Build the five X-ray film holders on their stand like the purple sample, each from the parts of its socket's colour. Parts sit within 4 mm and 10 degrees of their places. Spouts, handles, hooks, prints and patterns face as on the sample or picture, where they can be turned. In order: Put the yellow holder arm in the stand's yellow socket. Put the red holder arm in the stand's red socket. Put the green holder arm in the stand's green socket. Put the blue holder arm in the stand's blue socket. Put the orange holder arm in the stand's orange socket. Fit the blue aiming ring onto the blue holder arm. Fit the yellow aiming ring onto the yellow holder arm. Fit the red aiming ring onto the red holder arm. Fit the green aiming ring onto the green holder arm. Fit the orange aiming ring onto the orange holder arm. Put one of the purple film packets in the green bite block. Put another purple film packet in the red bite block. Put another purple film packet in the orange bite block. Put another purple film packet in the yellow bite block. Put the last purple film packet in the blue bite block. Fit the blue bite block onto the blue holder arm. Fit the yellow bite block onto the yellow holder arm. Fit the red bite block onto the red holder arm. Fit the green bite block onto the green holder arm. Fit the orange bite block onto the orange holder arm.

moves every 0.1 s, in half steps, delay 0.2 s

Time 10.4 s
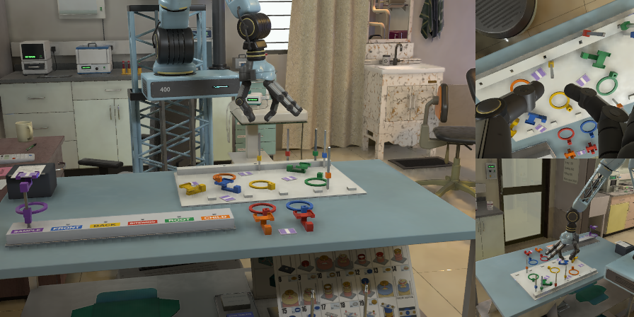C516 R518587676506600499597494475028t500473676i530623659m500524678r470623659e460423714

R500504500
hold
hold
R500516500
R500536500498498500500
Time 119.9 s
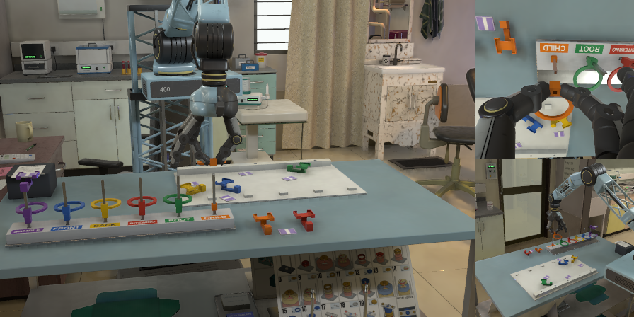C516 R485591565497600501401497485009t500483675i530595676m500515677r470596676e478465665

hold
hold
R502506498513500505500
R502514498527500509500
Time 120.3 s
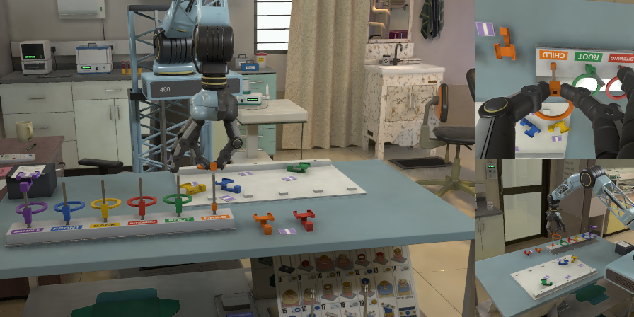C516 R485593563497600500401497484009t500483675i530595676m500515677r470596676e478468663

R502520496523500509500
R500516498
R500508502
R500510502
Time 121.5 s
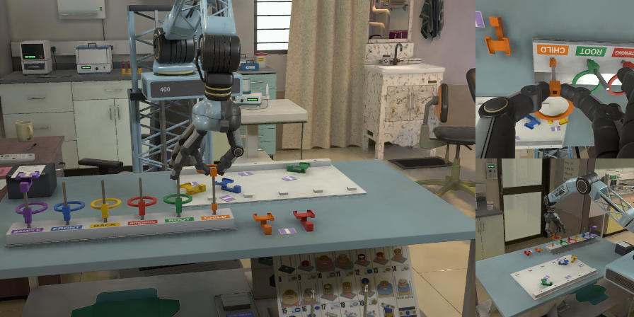C516 R485596563492599513402494483009t500483675i530595676m500515677r470596676e479478657

R500488500
hold
hold
hold
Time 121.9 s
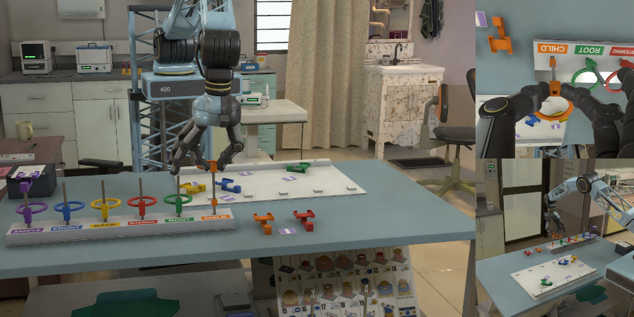C516 R485593562492599513402494483009t500483675i530595676m500515677r470596676e479477658

R500506502502500496500
R498510502503500494500
R498514502
R500512500
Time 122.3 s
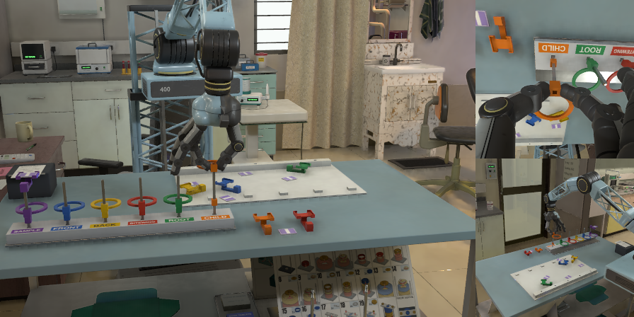C516 R485594563493599514402496483009t500483675i530595676m500515677r470596676e479477658

R500512500
R498510500
hold
R500504502
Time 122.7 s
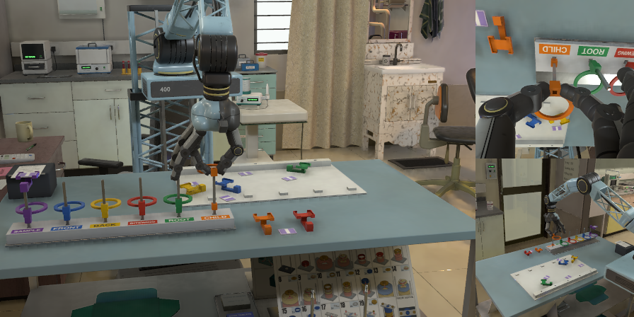C516 R485597563494599514402497483009t500483675i530595676m500515677r470596676e478478657

R500504500
hold
hold
R500498500
R500494500
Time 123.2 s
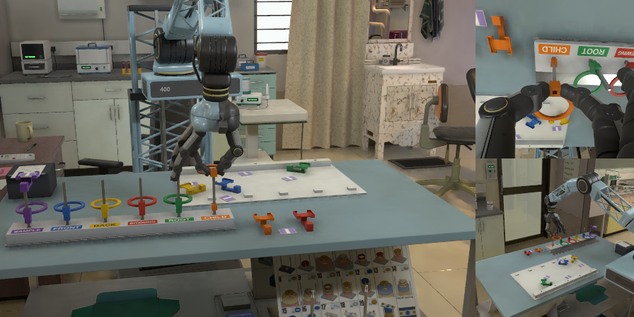C516 R485597563494599514402497483009t500483675i530595676m500515677r470596676e478479656

R500488500
R498484500
R500484500
R500488500
hold
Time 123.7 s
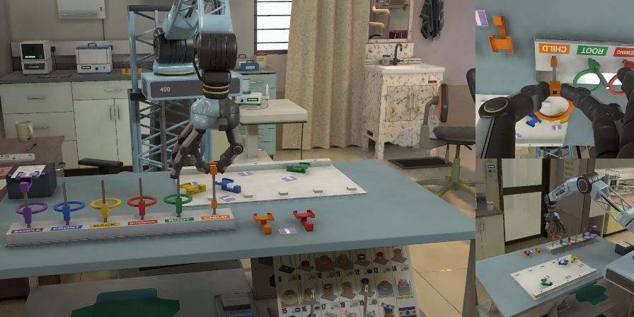C516 R485595563494599514402497483009t500483675i530595676m500515677r470596676e478478657

hold
hold
R500504500502498500500
R500508502502498502500
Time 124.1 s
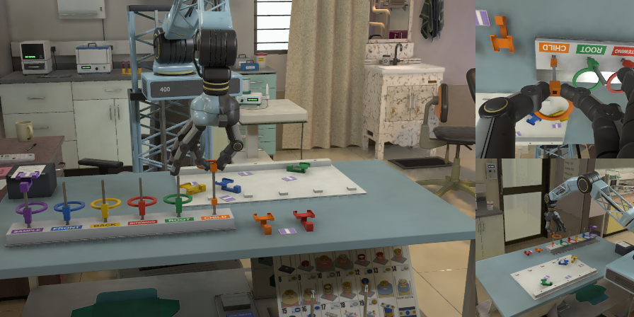C516 R485593563494599514402497483009t500483675i530595676m500515677r470596676e478477657

R500512500
R500512500
R500512500
R500510500
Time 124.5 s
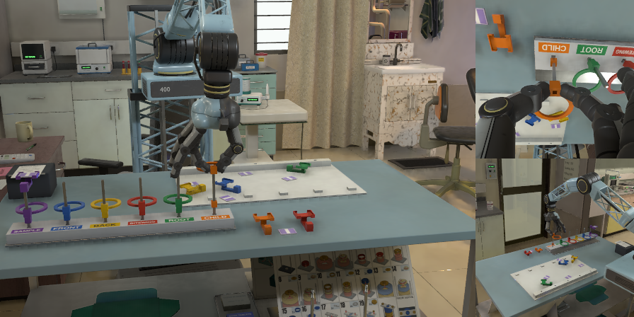C516 R485595563493599515402496482009t500483675i530595676m500515677r470596676e478478657

R500506500
hold
hold
R500498500
R500494502
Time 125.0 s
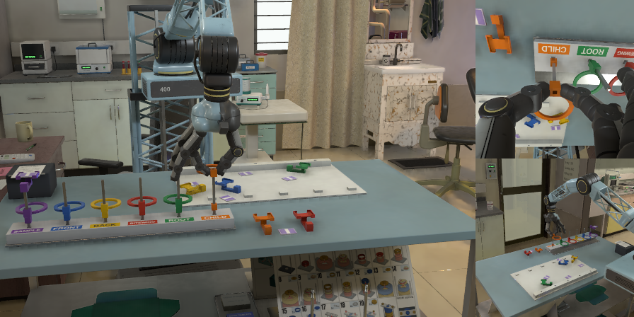C516 R485597563493599515402496482009t500483675i530595676m500515677r470596676e478479656

R500488502
R500484500
R500484500
R500488500
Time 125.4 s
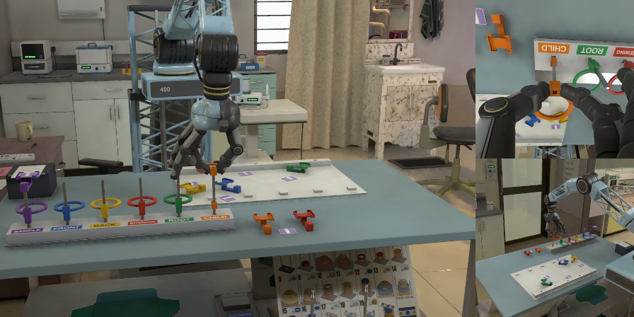C516 R485595563493599515402496482009t500483675i530595676m500515677r470596676e478478657

hold
hold
hold
R500502498498500500500
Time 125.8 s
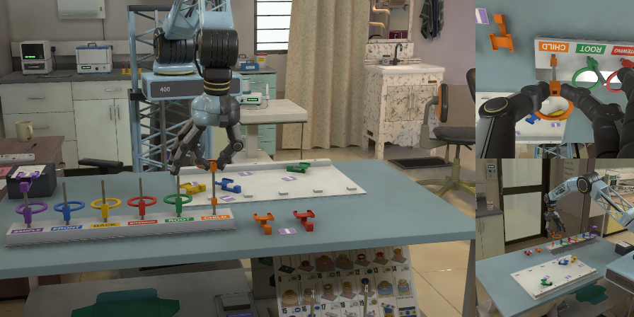C516 R485593563493599515402496482009t500483675i530595676m500515677r470596676e478477657

R500506498496500500500
R500512498
R500516500
R500524500
R500530500
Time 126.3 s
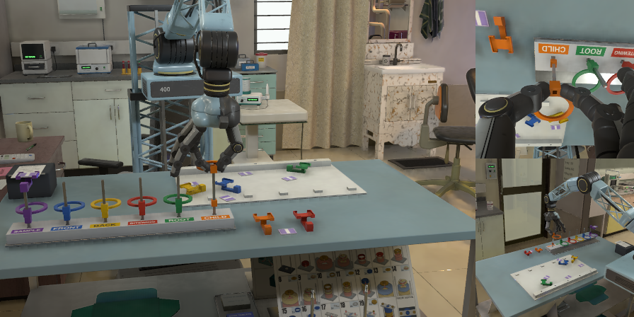C516 R485595562493599513402496482009t500483675i530595676m500515677r470596676e479478657

R500540500
R498550500
R498556502
R500554502
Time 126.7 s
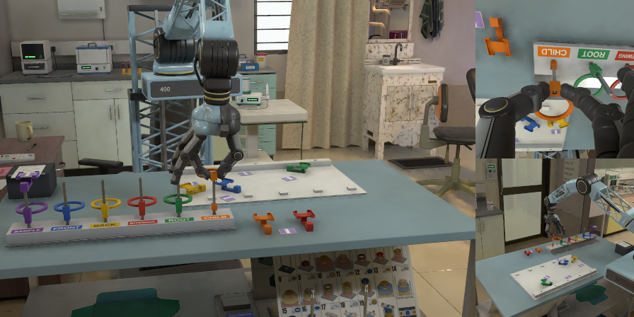C516 R485600562493599513402496482009t500483675i530595676m500515677r470596676e479480656

R500546500
R500540500
R498534500
R500526502
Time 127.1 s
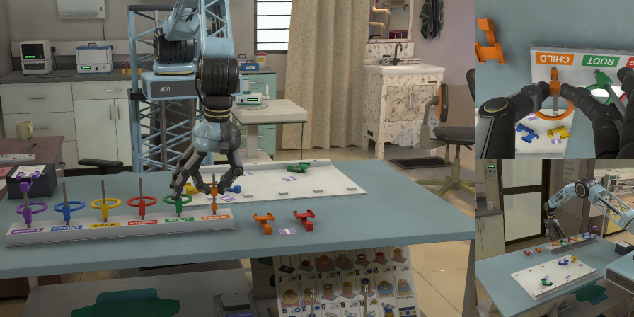C516 R485610562493599513402496482009t500483675i530595676m500515677r470596676e479485653

R500518502
R500512502
hold
hold
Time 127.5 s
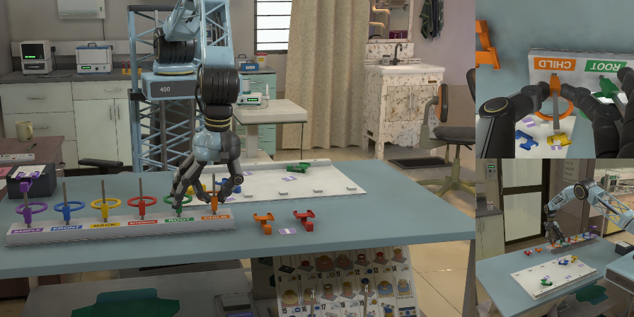C516 R485615562493599513402496482009t500483675i530595676m500515677r470596676e480488652

R500504502t500510496m500485494
R500502502t500499500m500499500
Rm500501500
R500500500t500499500
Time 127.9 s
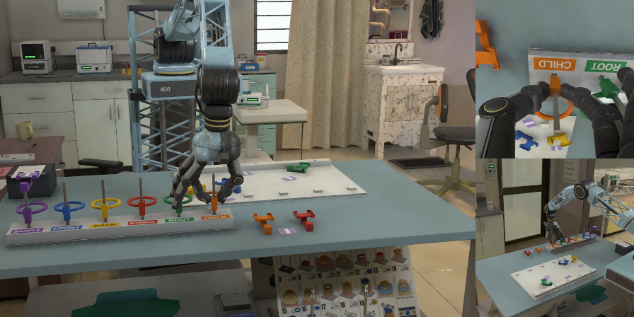C516 R485614562493599513402496482010t500482675i530595676m500516677r470596676e480488652

R500492500t500499500
R498480500t500499500m500500499
R498462500t500495500i500502499m500504500r500502499
R500446500t500492500i500515492m500507500r500514492
R500422500t500493500i500517491r500517491
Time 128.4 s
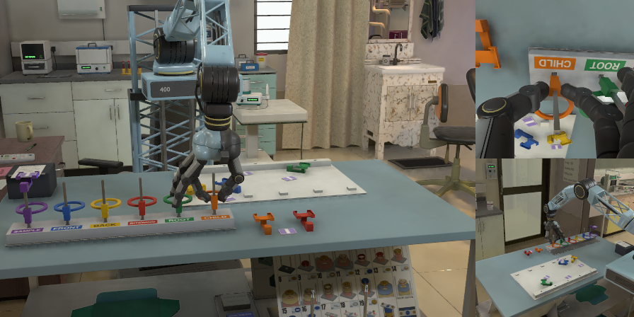C516 R485613562493599513402496482014t500480675i530595676m500518678r470596676e480487653

R500410500t500496500i500516490r500516490
R500418500i500515489r500514490
R500444500i500513490r500513490
R500472500r500509493
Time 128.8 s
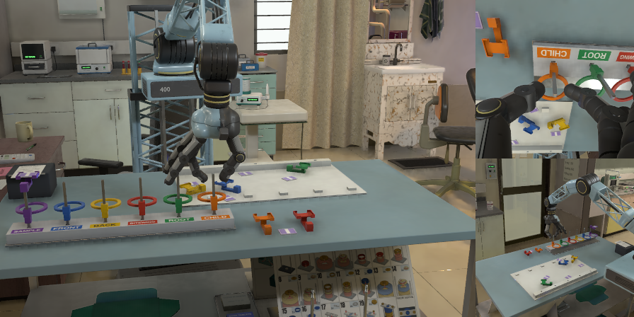C516 R485596562493599513402496482028t500473675i530612667m500524678r470612666e479477658

Ri500505496r500506496
Ri500502498
hold
Ri500501499
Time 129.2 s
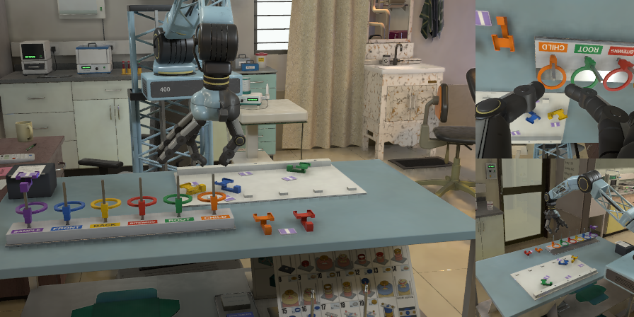C516 R485590562493599513402496482028t500473675i530624658m500525678r470624657e478475658

hold
Rt500497502m500503502
Rt500482506m500519505
Rt500457507m500541506
Rt500442500m500556500
Rt500450495m500544496
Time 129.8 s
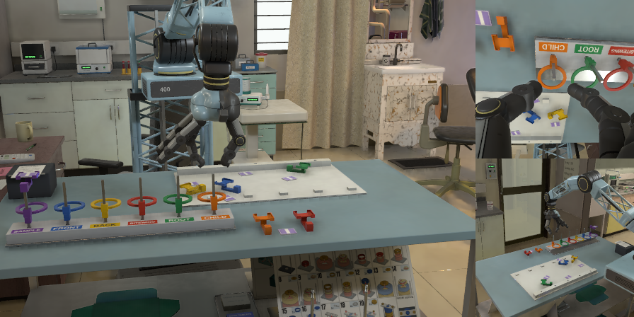C516 R485591562493599513402496482060t500458681i530625657m500542683r470624657e478475658

Rm500529494
Rt500485495
Rt500493497
hold
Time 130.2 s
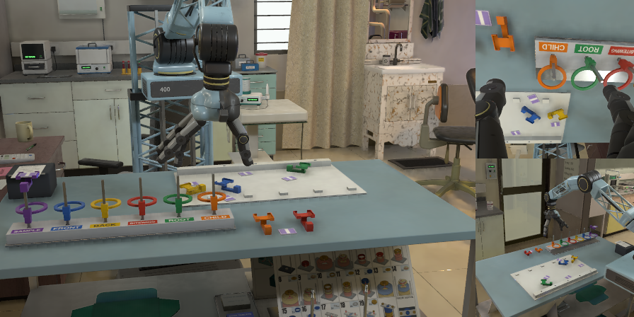C516 R485591562493599513402496482151t500412678i530625657m500587679r470624657e478475658

R504500504500498498500t500501499m500497499
R509502513500492498500t500505500m500494500
R515502526498484500500t500509500m500491500
R524504539498476500500t500510500m500490500
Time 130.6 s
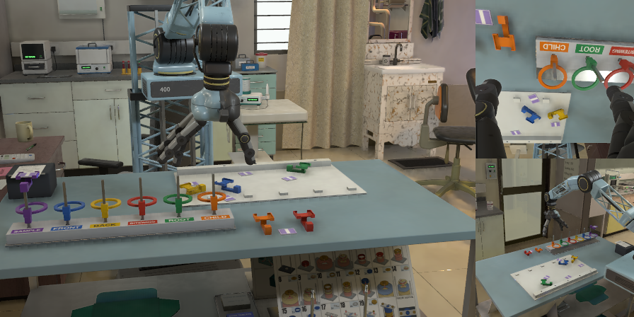C516 R486591563494599513402497481152t500410676i530625657m500588678r470624657e478475659

R531508552498470500500t500510500m500489500
R536510560498464500500t500508499m500490499e508454537
R541510567496460500500t500507499m500490499
R543510569496458498500t500506500m500490500
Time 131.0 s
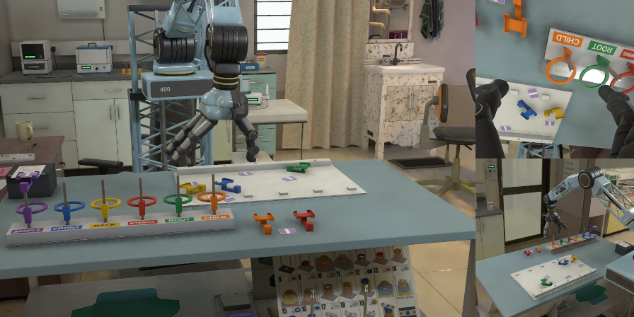C516 R492593573492599510408496460127t500422676i530625657m500573679r470624657e481466665

R543512571498458498500t500507500m500489500
R543512569498458498500t500507500m500489500
R543512569498458498500t500509500m500488500
R543512571498458498500t500509500m500489500
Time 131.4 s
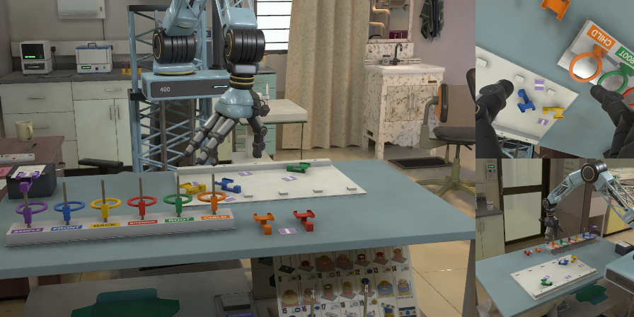C516 R500595586491599505423496437110t500428676i530625657m500562678r470624657e482459672

R543514571498458498500t500509500m500488498
R541516569500458498500t500509500m500488493
R541516569500458498500t500509500m500488488
R541516569500458498500t500509500m500489485
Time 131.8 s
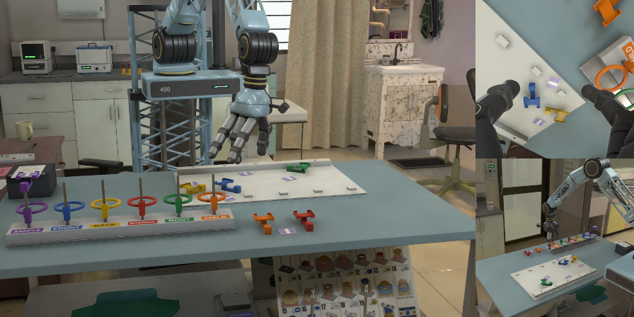C516 R509598600491600501446496416087t500438676i530625657m500548677r470624657e484452679

R541516571500458496500t500509500m500490489
R541518571500458496500t500509497m500491493
R541520569500458496500t500510492m500497498
R543520569500458496500t500511487m500497499
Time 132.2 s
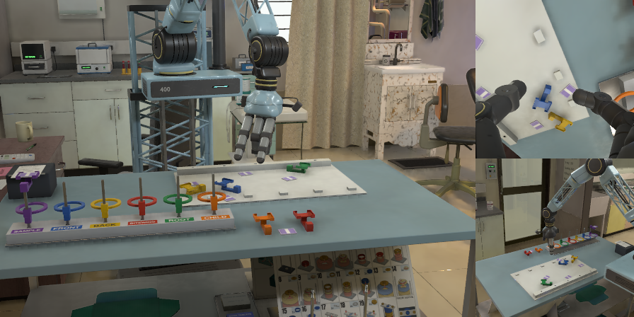C516 R518602617494600498478496403060t500449676i530625657m500532661r470624657e485447686

R541522569500458496500t500511484m500498500
R539524567500458496500t500511488
R541526567500460496500t500508495m500499500
R541528567500460496500t500500504i500498502m500493497r500498502
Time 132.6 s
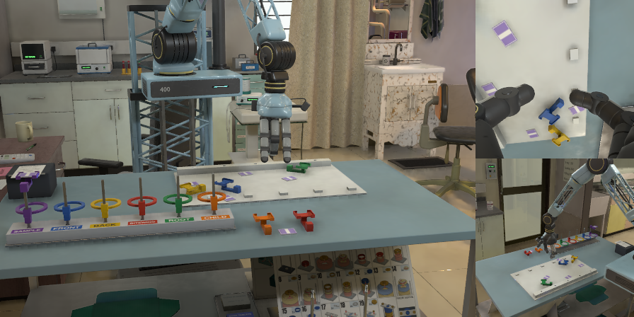C516 R526606629496600496505496400044t500462662i530625657m500529660r470624657e486446688

R539532567500460498500t500495504i500500501m500499500r500500499
R537536564502460498500t500498499m500501500
R534540558502464498500t500503497
R529544547502472496500r500503497
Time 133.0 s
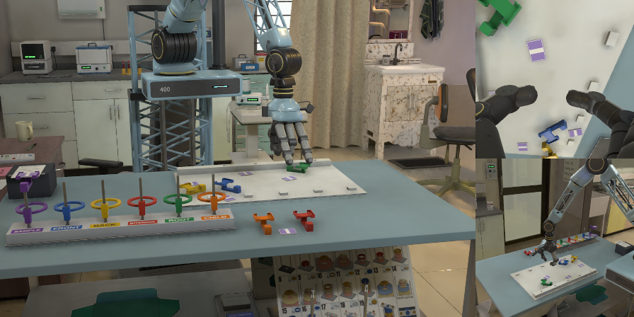C516 R534612643499600496534496406039t500464661i530625657m500526659r470623659e490446690

R518540534502480498500i500501499
R510534517500490498500t500503499
R505524507500496498500i500502498r500503497
hold
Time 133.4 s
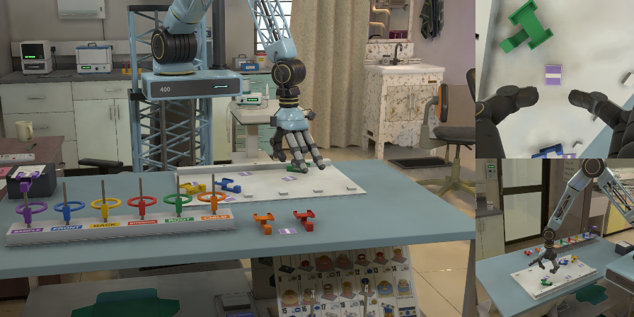C516 R540622652501600497551497414038t500467658i530623659m500529660r470620661e496451688

hold
Rt500501500i500503497r500503497
Rr500503497
R500508500r500503497
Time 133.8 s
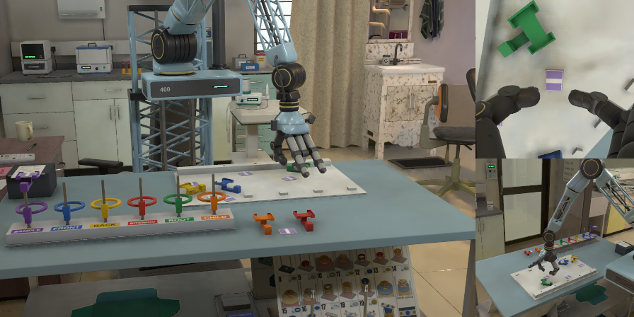C516 R540623652502600497552497414037t500468658i530622659m500529660r470618663e496452687

R500522500r500503497
R500534500r500504496
R500538500
R498532502r500506495
R500526502
